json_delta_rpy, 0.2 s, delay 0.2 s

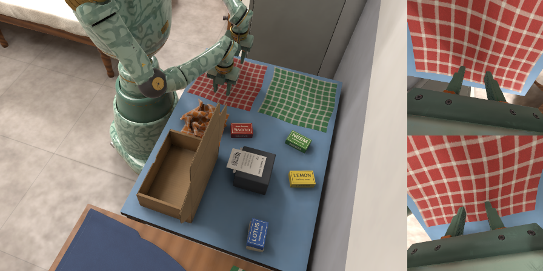R 394 -54 27, -1 -1 -100, 100 0 -1, 40. L 397 129 32, 0 -1 -100, -100 1 0, 40. Base. Camera 638 -946 1063, -19 53 -83, 94 34 0

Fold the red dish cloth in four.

{"right": {"position": {"x": -0.2, "y": -0.3, "z": -1.9}}, "left": {"position": {"x": -0.1, "y": 0.9, "z": -1.5}}}
